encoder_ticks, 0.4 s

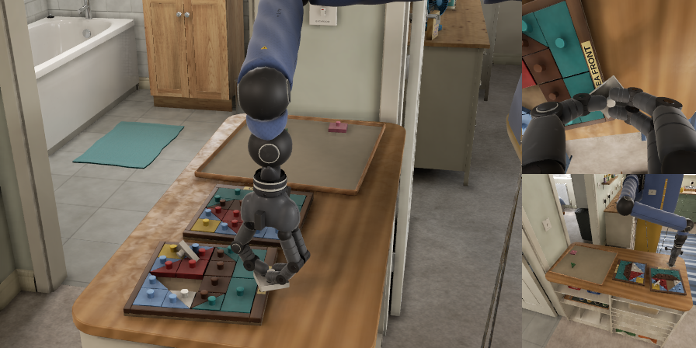R joints 87 5 -106 101 -75 -6 23, 609 148 60, 1 0 -100, -95 30 -1, 1, tips 0 -15 158, 15 9 160, -15 10 160. Torso joints 826. Base. Camera 439 1244 777, 15 -90 -42, -99 -16 -2
3038,2105,838,3192,1198,1974,2308,1,0,-15,158,15,9,160,-15,10,160,826,0,0,2048

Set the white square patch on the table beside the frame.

3035,2086,808,3246,1219,1958,2623,0,0,-12,157,15,7,159,-15,8,159,825,0,0,2048
